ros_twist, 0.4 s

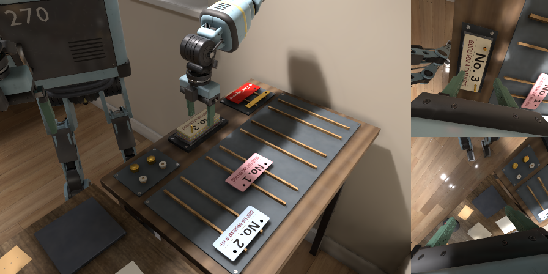R 424 -80 255, 0 0 -100, 0 100 0, 110. L 253 332 71, 0 0 -100, 87 49 1, 65. Base. Camera 976 110 627, -73 24 -64, 32 95 -2

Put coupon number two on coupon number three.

right_twist: {linear: {x: 0.000, y: 0.000, z: 0.000}, angular: {x: 0.00, y: 0.00, z: 0.00}}
right_gripper: {position: 0.110}
left_twist: {linear: {x: 0.230, y: -0.015, z: 0.016}, angular: {x: 0.00, y: 0.00, z: 0.00}}
left_gripper: {position: 0.076}
cmd_vel: {linear: {x: 0.000, y: 0.000}, angular: {z: 0.000}}
